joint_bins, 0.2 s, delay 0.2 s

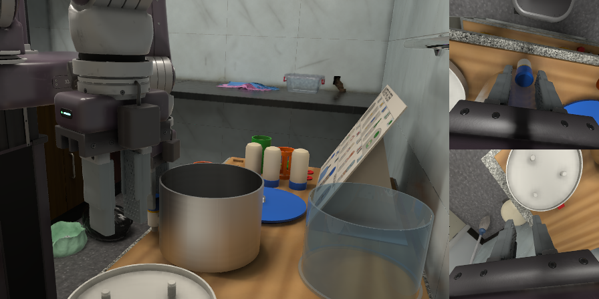R joints 28 34 20 91 0 34 -5, 434 -388 203, 0 0 -100, 39 92 0, 28. L joints -47 43 31 89 -1 17 47, 319 -92 88, 0 0 -100, 1 100 0, 38. Torso joints 803. Base. Camera 636 -704 375, -28 92 -27, 95 30 4

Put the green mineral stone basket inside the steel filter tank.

128 128 128 128 128 128 128 77 129 106 123 141 128 141 118 118 128 128 128 128
